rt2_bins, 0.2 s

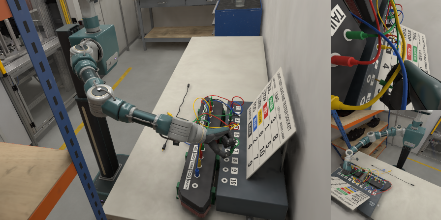R 769 -438 126, 72 -27 -64, 41 91 8, 0, tips 18 37 106, 18 58 108, 6 45 62, -10 44 55, -22 42 50. Base. Camera 780 -1138 788, -28 79 -55, 96 27 -10

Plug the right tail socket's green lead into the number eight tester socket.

0 128 128 127 128 128 128 255 128 127 129 128 129 129 128 128 128 128 128 128 128 128 128 128 128 128
